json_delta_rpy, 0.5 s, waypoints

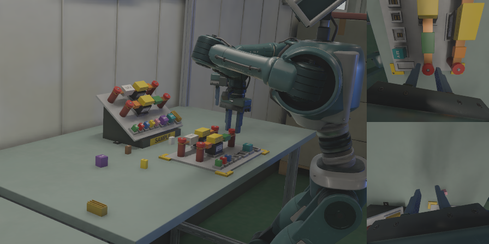R 398 -347 127, 0 0 -100, -100 -7 0, 36. L 305 -143 76, 0 1 -100, 89 -46 0, 36. Base. Camera -12 1431 480, 30 -92 -24, -94 -32 7

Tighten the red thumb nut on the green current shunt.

{"left": {"position": {"x": 0.1, "y": 0.0, "z": 0.2}, "rotation": {"roll": 0.0, "pitch": 0.0, "yaw": -0.4}, "grip": 0.00}, "base": {"forward": 0.0, "left": 0.2, "turn_left": 0.0}}
